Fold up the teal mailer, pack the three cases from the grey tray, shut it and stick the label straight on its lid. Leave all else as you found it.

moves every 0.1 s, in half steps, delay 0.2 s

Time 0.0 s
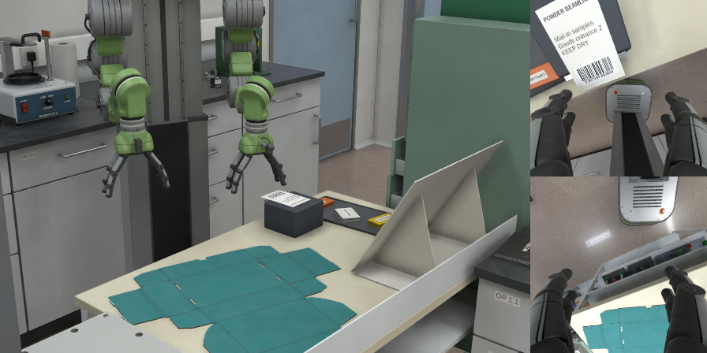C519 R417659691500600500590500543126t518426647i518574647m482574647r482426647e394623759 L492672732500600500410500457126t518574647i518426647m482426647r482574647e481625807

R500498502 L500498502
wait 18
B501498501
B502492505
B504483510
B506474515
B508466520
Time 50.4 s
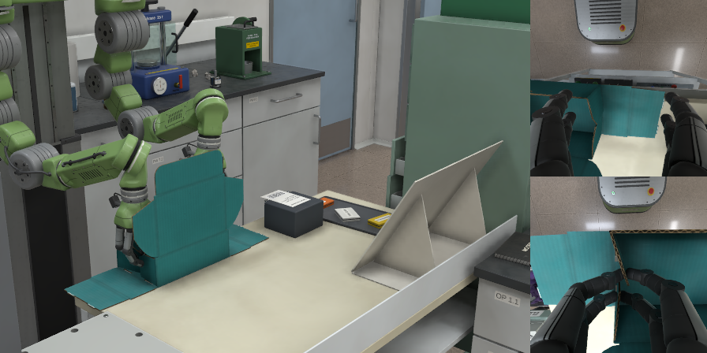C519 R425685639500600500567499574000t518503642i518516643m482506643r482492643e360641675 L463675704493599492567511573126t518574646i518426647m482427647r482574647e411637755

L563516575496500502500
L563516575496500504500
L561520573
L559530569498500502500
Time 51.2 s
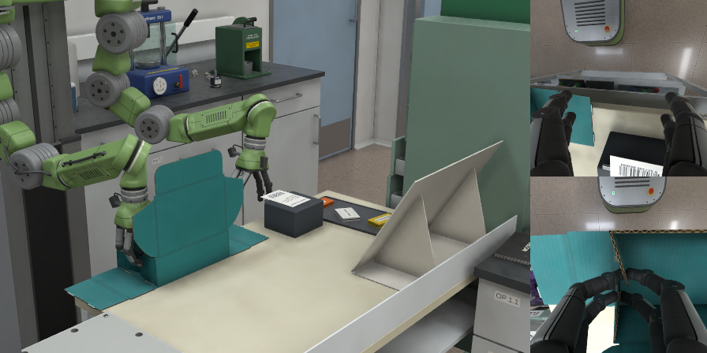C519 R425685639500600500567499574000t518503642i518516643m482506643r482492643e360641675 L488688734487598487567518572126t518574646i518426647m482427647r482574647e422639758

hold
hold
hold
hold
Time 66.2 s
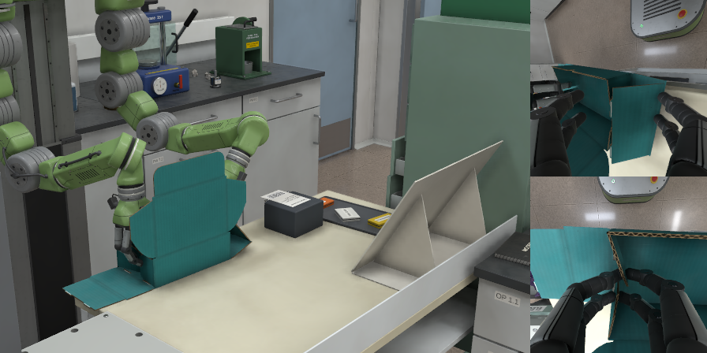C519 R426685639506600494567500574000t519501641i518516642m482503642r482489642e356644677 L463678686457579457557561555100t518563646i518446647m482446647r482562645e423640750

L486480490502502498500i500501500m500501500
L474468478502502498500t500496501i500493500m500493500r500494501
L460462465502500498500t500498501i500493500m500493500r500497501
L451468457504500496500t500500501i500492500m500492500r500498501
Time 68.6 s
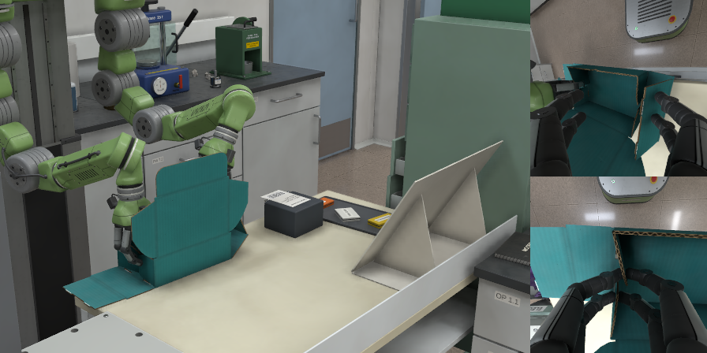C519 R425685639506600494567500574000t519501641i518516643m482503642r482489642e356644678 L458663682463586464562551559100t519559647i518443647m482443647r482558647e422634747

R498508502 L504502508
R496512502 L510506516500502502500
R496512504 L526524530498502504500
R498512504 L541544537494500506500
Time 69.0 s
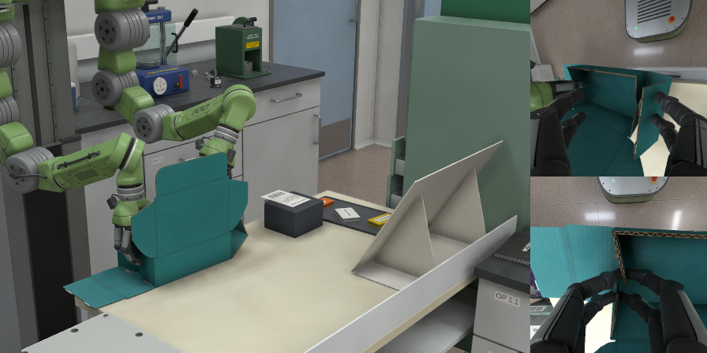C519 R425685639507600494567500574000t519501641i518516643m482503641r482489642e356644678 L459664684463586464562552559100t519559647i518443647m482443647r482558647e422634748

L534560532492500508500
L520562520492500508500
L508540510
L502512502498498502500
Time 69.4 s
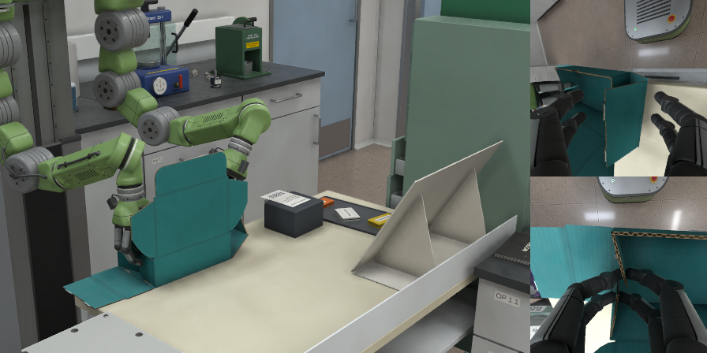C519 R425686639507600494567500574000t519502641i518516643m482503641r482489642e356645678 L466675690458581460559558556100t519559647i518443647m482443647r482558647e425638750

L498500500
hold
L498500498
L488502488498502502500
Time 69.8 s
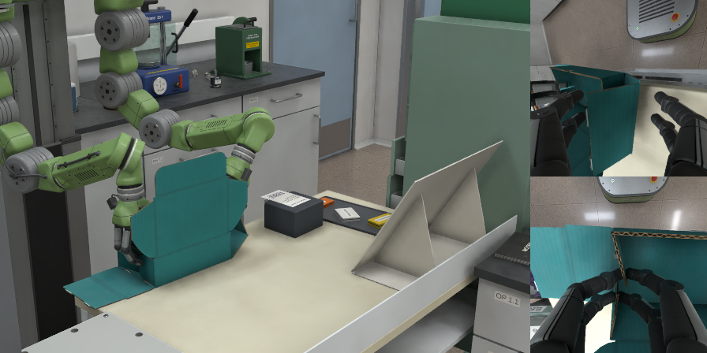C519 R425686639507600494567500574000t519502641i518516643m482503641r482489642e356645678 L466677690457580459558560556100t519559647i518443647m482443647r482558647e425639750

L478504476494502504500
L474500472
L474492474500500500500
L472482476504500498500
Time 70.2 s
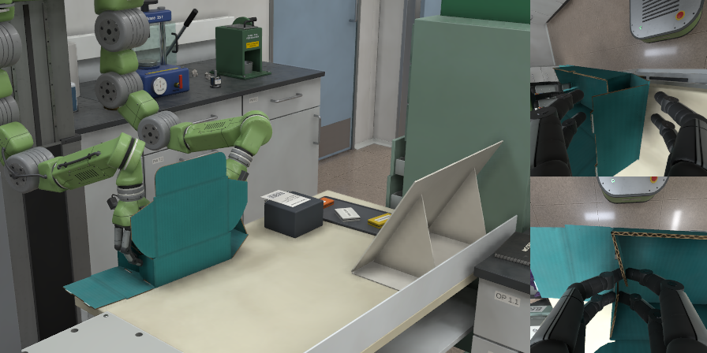C519 R425686639507600494567500574000t519502641i518516643m482503641r482489642e356645678 L463678686455579457557562554100t519559647i518443647m482443647r482558647e424640750

L472478476504500496500
L470482474502500496500t500499500
L470486474502500498500r500499500
L474492476502500498500
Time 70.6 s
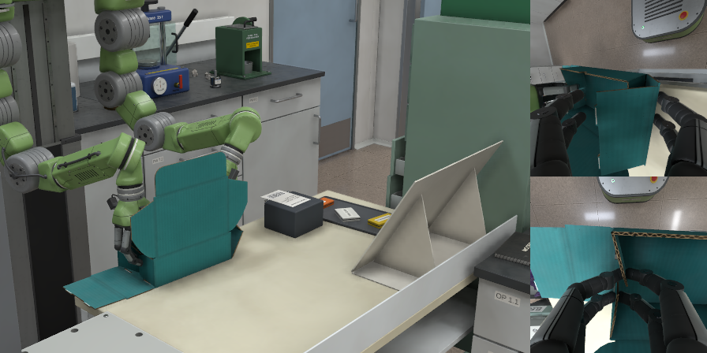C519 R425686639507600494567500574000t519502641i518516643m482503641r482489642e356645678 L457674681457581459559559555100t519559647i518443647m482443647r482559646e421640748

L478496480502500498500
L486498490502500498500r500498500
Lt500498500
hold
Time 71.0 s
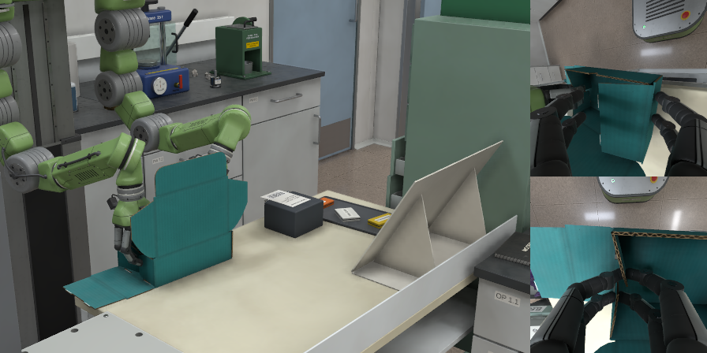C519 R425686639507600494567500574000t519502641i518516643m482503641r482489642e356645678 L452673677459583461560557557100t519559646i518443647m482443647r482559646e420641747

hold
R496512502502502504500 L502502502t500499501i500505500m500505500
R496512502504502506500 L506504506i500510500m500510500r500499501
R498512500504500506500 L506506506i500511499m500511499
R498512500504500506500 L504506504i500511498m500511498
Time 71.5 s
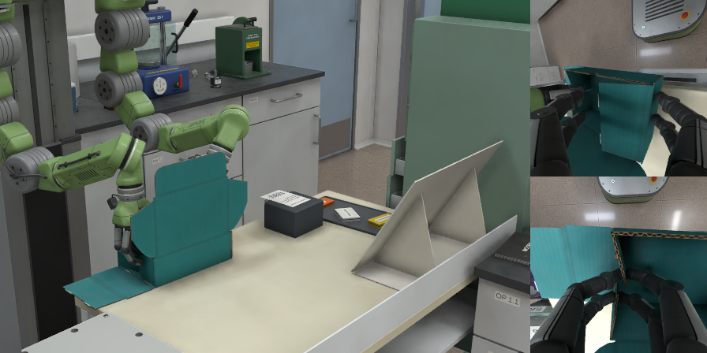C519 R425686639505600495568500573000t519502641i518516643m482503641r482489642e357644677 L453673677459582461560557556098t519558647i518444647m482444647r482558646e420641748

R498514500504500506500 L502508502i500512492m500512492
R498514500506500506500 L502510502t500494500i500510498m500510498r500492501
L500510500t500492500i500505502m500505502r500490501
L498512498t500488500i500507504m500505504r500485500
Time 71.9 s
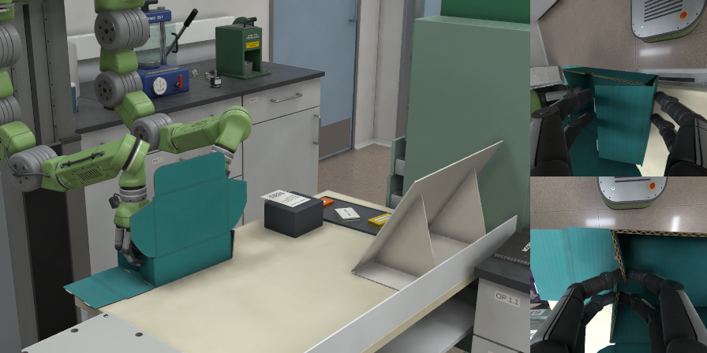C519 R425686639502600498568500574000t519502641i518516643m482503641r482489641e359642675 L454674678459583461560556557084t519558647i518458643m482460643r482559647e420641748

L498514498500500500500i500512502m500510502r500486500
L496516498502500500500t500490500i500516499m500514499r500486500
L494518496504502498500t500490501i500518499m500516499r500486501
L494520494504502496500i500519498m500516498r500485501
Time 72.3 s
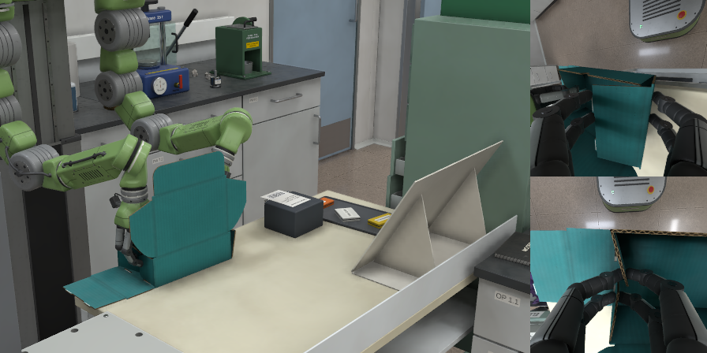C519 R425686639501600500568500574000t519502641i518516643m482503641r482489641e360642675 L455676679461584462561555557081t519553646i518456646m482459646r482553646e420641748

L492520494504500496500t500489501i500519498m500517497r500483501
L490518492502500498500t500487501m500514498r500481501
L490516492t500486500i500518497m500515497r500479500
Lt500485500i500519496m500516497r500478500
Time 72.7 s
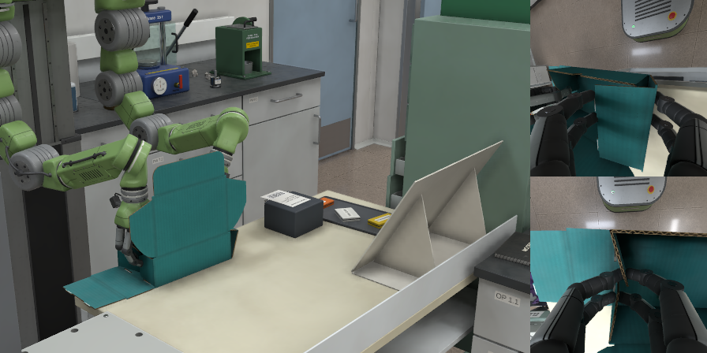C519 R425686639501600499568500574000t519502641i518516643m482503641r482489641e360642675 L455678679466588467564548560076t519553646i518461647m482463646r482553646e419641747

Lt500484500i500520496m500517497r500476500
L490514492t500483501i500522496m500519497r500475500
Lt500482501i500523496m500520496r500474500
Lt499481500i500524495m500521495r500472499
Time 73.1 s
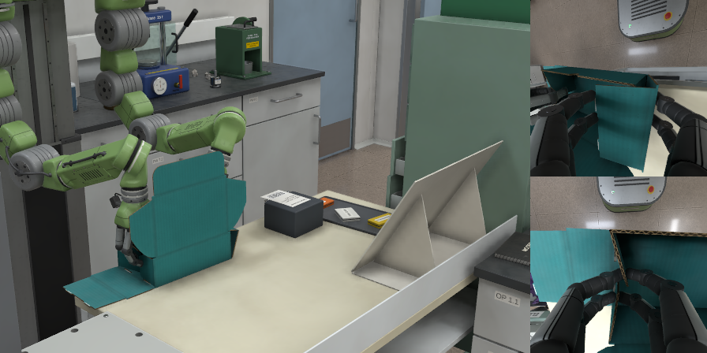C519 R425686639501600499568500574000t519502641i518516643m482503641r482489641e360642675 L455678679467589468565546561075t519552646i518461647m482464646r482552646e419641747

Lt499480500i500525494m500522495r500471499
L490510494t500484500i500520496m500517496r500477500
L500502502494502510500t500495501i500507500m500506500r500492501
L510492510492502512500t500501500i500499500m500499500r500501500
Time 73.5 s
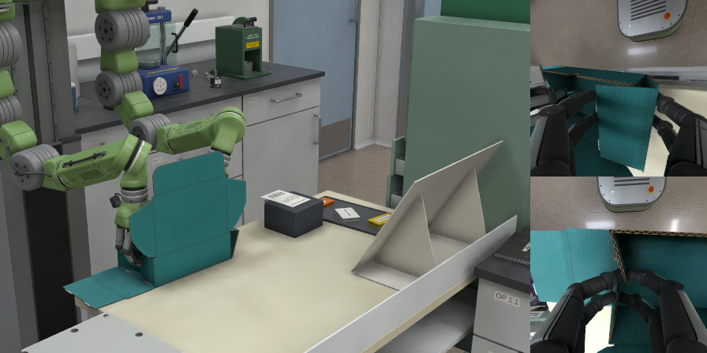C519 R425686639501600499568500574000t519502641i518516643m482503641r482489641e360642675 L455678679467589468565546561074t519552646i518462647m482465646r482552646e419641747

L510486510488500512500t500502500i500498500m500498501r500501500
R496512500 L506484506488500512500t500502500i500498500m500498501r500502500
L504484504488500512500t500502500i500498500m500497501r500502500
L502484502490500512500t500503500i500493500m500493500r500503500
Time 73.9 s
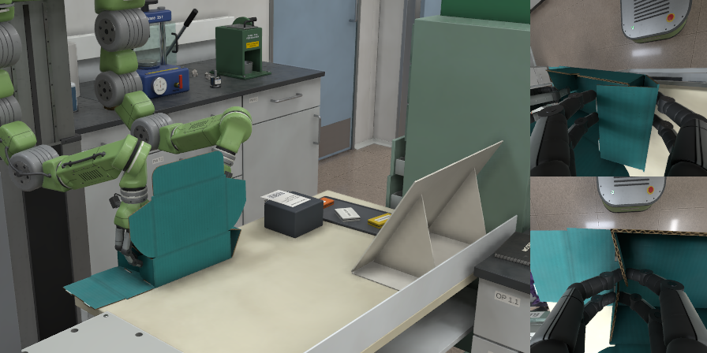C519 R425686639501600500568499573000t519502641i518516643m482503641r482489641e359642675 L457676681462585464562553558079t519555646i518460647m482463647r482555646e421640748

L500486500490500510500t500501500i500490500m500489500
L496488496492500508500t500499501i500490500m500488500r500501501
L490490492t500497501i500493500
L488492490t500496501m500494499r500499501
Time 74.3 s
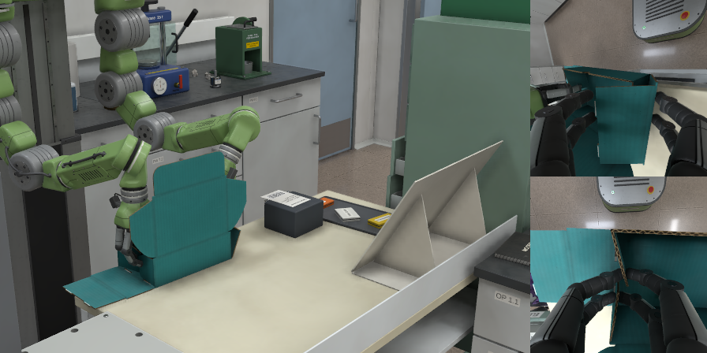C519 R425686639501600500568500574000t519502641i518516643m482503641r482489641e359642675 L457673681455579458557562554089t519558646i518453647m482455647r482558646e422640748

L486494488t500495500r500498500
L486496488t500495500
Lt500495500i500499500
Lr500498500
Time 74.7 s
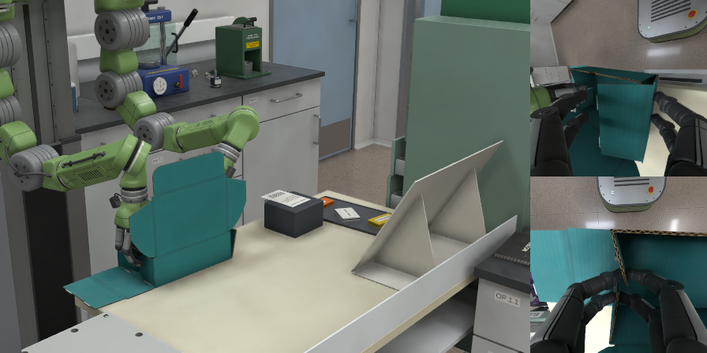C519 R425686639501600500568500574000t519502641i518516643m482503641r482489641e359642675 L455672679454578457557563553092t519556647i518448647m482448647r482558647e422640748

Li500502500m500503500r500497500
Lt500492500i500509500m500510500r500491501
Lr500490501
L498500498t500492500i500509500m500509500r500491501
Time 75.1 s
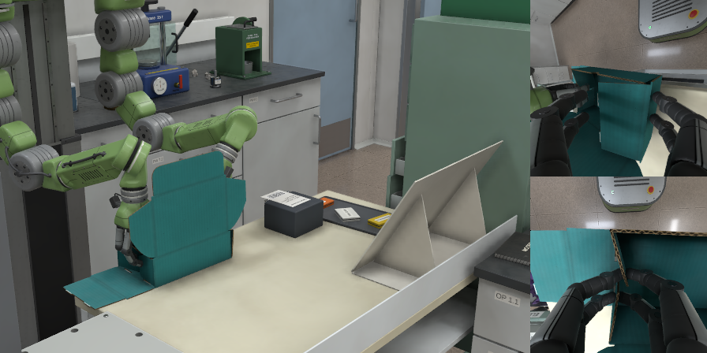C519 R425686639501600500568500574000t519502641i518516643m482503641r482489641e359642675 L454672678454578457557563553088t519554646i518450647m482450647r482555647e421641748

L498502496t500493500i500506500m500506500r500492500
L498504498t500493500i500506500m500505500r500492500
L500506502t500493500m500505499r500492499
L500506502t500493500i500505499m500505499r500492499
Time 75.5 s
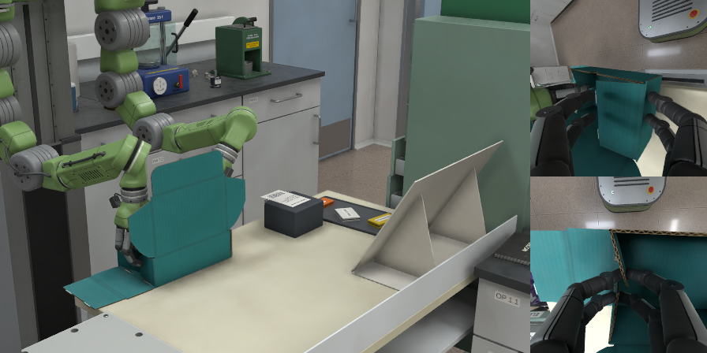C519 R425686639501600500568500574000t519502641i518516643m482503641r482489641e360642675 L454672678454578457557563553073t519547646i518459647m482459647r482548647e422641748

L500506500t500493500i500505499m500505500r500491500
L502506502t500492500i500505498m500505499r500491500
L502508502i500504498m500504498
L498512498t500495499
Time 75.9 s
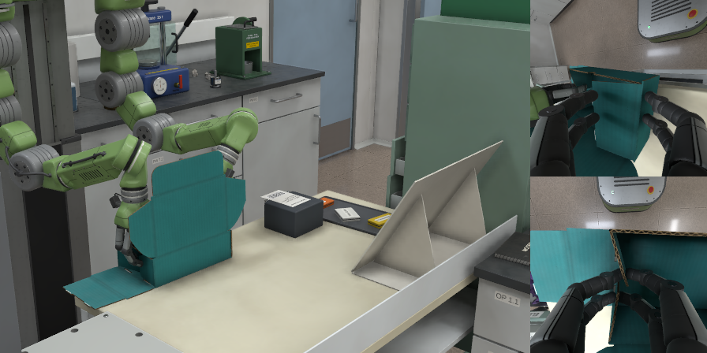C519 R425686639501600500568500574000t519502641i518516643m482503641r482489641e360642675 L455673679455578457557562553062t519542646i518465646m482465646r482543647e422641748

L494516496
L492516494500500498500i500500499m500500499
L490516492502500498500r500496500
L490514492
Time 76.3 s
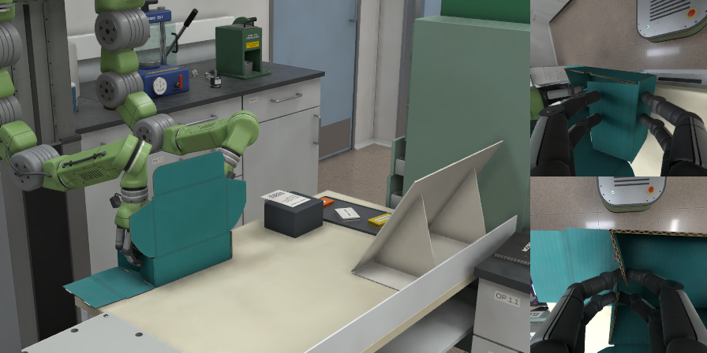C519 R426686639501600500568500574000t519502641i518516643m482503641r482489641e360642675 L456676679456579457558562554055t519538645i518467644m482468644r482539646e421641748

hold
hold
L492512496504502496500
L492512496510502490500
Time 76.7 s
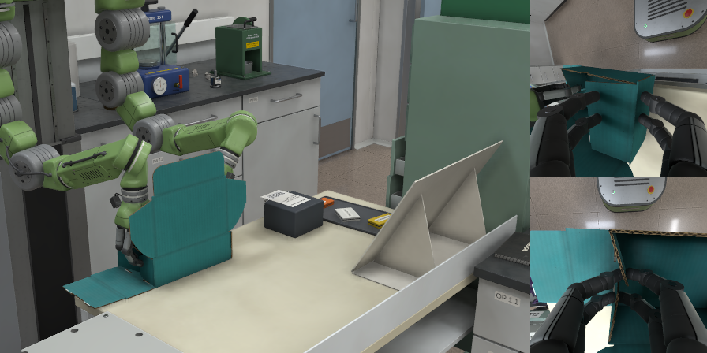C519 R426686639501600499568500574000t519502641i518516643m482503641r482489641e360642675 L456676679457580458558560555055t519537645i518466644m482468643r482538646e421641748

L490516492512500488500
L488518492510500490500i500502500r500500501
L490516494506500494500
Li500501500
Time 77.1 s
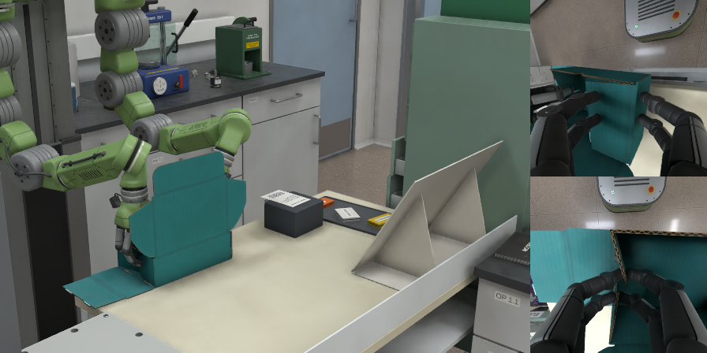C519 R425686639501600500568500574000t519502641i518516643m482503641r482489641e360642675 L455677679464587465563550559054t519536645i518467643m482467643r482536646e420641747

hold
hold
L498508500502502500500
L500504504506500498500
L500508502508500492500t500499499i500502499m500501499r500499500
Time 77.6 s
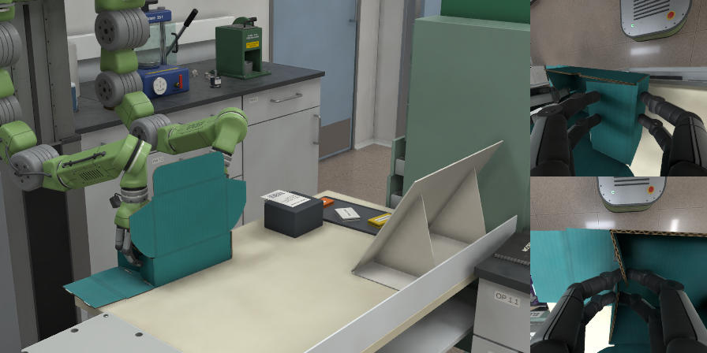C519 R425686639501600500568500574000t519502641i518516643m482503641r482489641e360642675 L455678679466588466564548560054t519537645i518467643m482467643r482537646e419641747

L498516500512500488500i500501499r500498500
L498520500514500486500t500498499i500503499m500502499r500497500
L498522500514500484500t500497498i500504498m500504498r500496499
R500500500500500500500 L500500500498500504500t500498499
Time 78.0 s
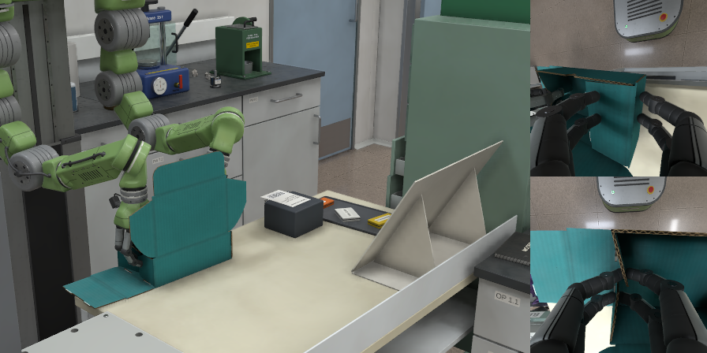C519 R425686639501600500568500573000t519502641i518516643m482503641r482489641e359642675 L455679679471592472567540563053t519536644i518466642m482467642r482536646e418641746

Lt500499499i500503499m500503499r500499500
Lt500500499i500499499m500500499r500499500
Lt500500499i500499499
Rt500508496 Lm500498500
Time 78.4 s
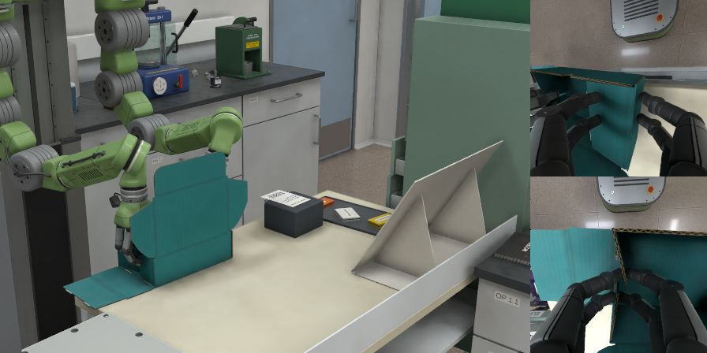C519 R426686639501600500568499573000t519501641i518516644m482503641r482489641e359642675 L456679679471591472566540563050t519535643i518469641m482469641r482536646e418641746

Rt500509495m500488493 Lm500500499
Rr500511494
R498506502 L498504500502500498500
R496512502500500502500 L496512502508500492500t500499499
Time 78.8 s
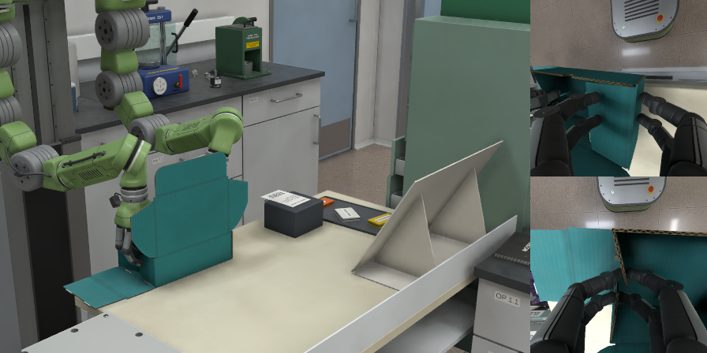C519 R425685639501600500568500574000t519502642i518516644m482503641r482489641e359642675 L456679679471592472567540563051t519535642i518468640m482469640r482536646e418641746

R496516502m500488493 L496516502510500488500r500498499
L496518502508500490500i500501500r500498499
R496514502502500502500 Lt500499499i500503500m500502500r500497499
Rt500508496 Lt500500499i500501500m500501500r500499500
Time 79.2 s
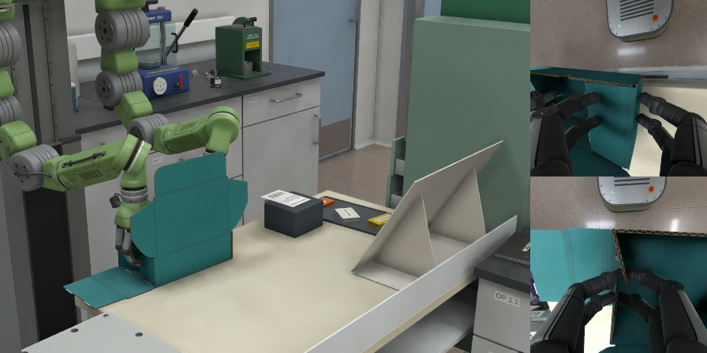C519 R425686639501600499568500574000t519502641i518517643m482503640r482489640e360642675 L455681679476594476569534564051t519534642i518467640m482468639r482535646e417641746

hold
Lt500501500
L498504498502500500500
L496510494504500500500
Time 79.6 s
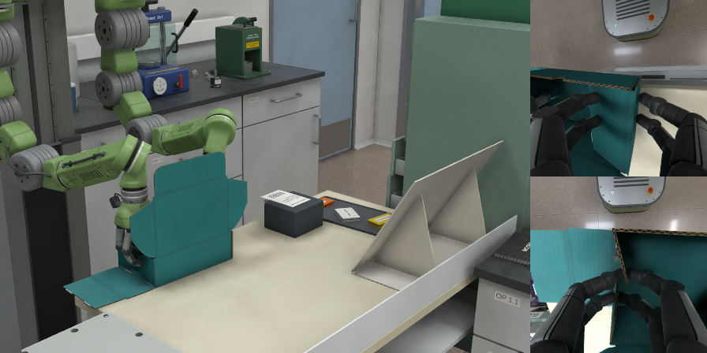C519 R425686639501600500568499574000t519503641i518517643m482503640r482489640e360642675 L455682679477595477569533565050t519534641i518468640m482469639r482534645e417641746

L496510494
hold
hold
R500500498500500500500 L500500498500500500500
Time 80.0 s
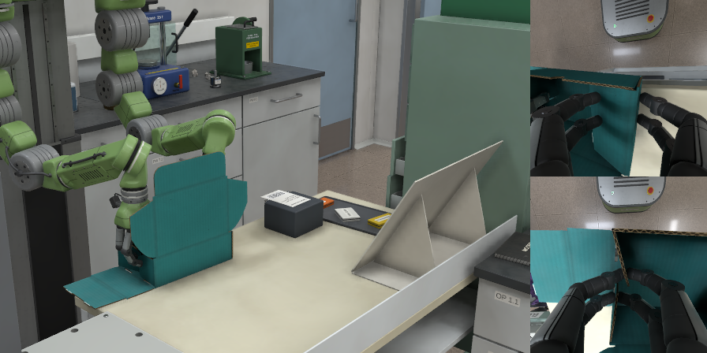C519 R425686639501600500568499574000t519503641i518517643m482503640r482489640e360642675 L455682679477595478569531565051t519535641i518468640m482469639r482535645e417641745

hold
hold
hold
hold
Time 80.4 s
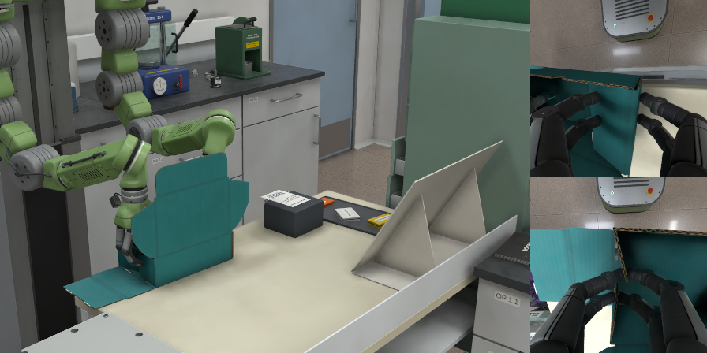C519 R425685639501600501568499574000t519503642i518517644m482503640r482489640e360642675 L456682679477595478569531565051t519535641i518468640m482469639r482535645e417641745

R498510504 L496506500
R496516504498500502500 L496510498502502500500
L494514498502502498500
R496514502 L494516498504502498500
L496518498506502496500
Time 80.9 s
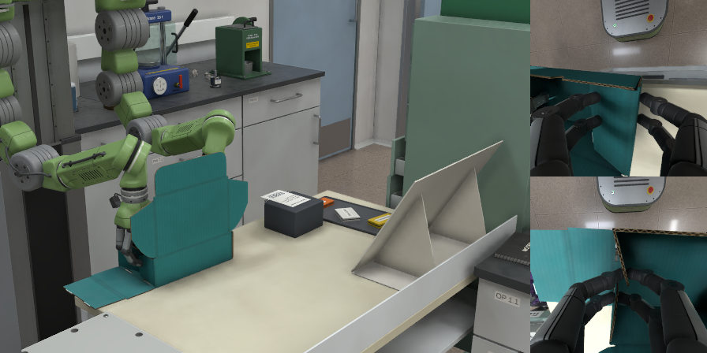C519 R425686639501600500568500574000t519503641i518517644m482503640r482489640e360642675 L455682679478595479569531565051t519535641i518468640m482469639r482535645e417641745

L496520498506502494500
L496522500510500492500
L498522502514500488500
L500524502518500482500r500499500
